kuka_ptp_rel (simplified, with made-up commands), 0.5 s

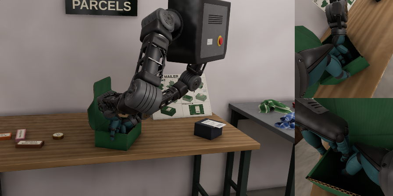R joints 19 8 -80 75 1 -20 81, 300 217 17, -26 62 -74, 93 37 -1, 21, tips 15 22 124, 15 72 125, 6 44 74, -10 40 66. L joints -29 41 -12 119 50 -51 -51, 288 227 59, 5 9 -99, -38 92 7, 21, tips 15 -19 125, 15 -67 126, 6 -43 75, -10 -40 66. Torso joints 498. Base. Camera -607 1200 597, 57 -78 -25, -81 -59 3

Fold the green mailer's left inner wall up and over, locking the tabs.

R: PTP_REL {A1 -0.96, A2 -2.22, A3 0.59, A4 -1.78, A5 -1.22, A6 -0.21, A7 -0.24}
R: GRIP(23.3)
R: SET_thumb({thumb_x -0.3, thumb_y -1.1, thumb_z 0.5})
L: PTP_REL {A1 0.63, A2 -0.47, A3 -0.54, A4 -0.05, A5 -0.66, A6 -0.38, A7 0.46}
L: GRIP(4.3)
L: SET_thumb({thumb_x -1.0, thumb_y -8.5, thumb_z -2.9})
